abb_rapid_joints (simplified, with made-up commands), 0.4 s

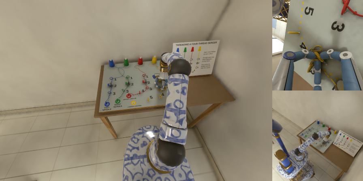R joints 18 53 7 67 -7 87 -1, 519 -128 786, -44 8 -89, 88 -14 -45, 15, tips 0 -15 133, 13 8 133, -13 8 133. Torso joints 408. Base. Head -6 51. Camera 15 142 1426, 62 -7 -78, -11 -99 0
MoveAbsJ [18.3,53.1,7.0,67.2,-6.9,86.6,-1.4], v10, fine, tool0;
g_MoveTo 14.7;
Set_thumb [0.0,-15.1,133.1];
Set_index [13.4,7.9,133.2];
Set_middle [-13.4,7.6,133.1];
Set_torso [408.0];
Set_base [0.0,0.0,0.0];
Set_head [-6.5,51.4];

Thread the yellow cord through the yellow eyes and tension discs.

MoveAbsJ [18.3,53.2,7.0,67.1,-6.9,86.6,-1.5], v10, fine, tool0;
g_MoveTo 0.0;
Set_thumb [0.0,-11.7,131.3];
Set_index [9.9,5.7,131.3];
Set_middle [-9.8,6.2,131.1];
Set_base [-0.1,0.2,0.0];
Set_head [-6.4,51.4];
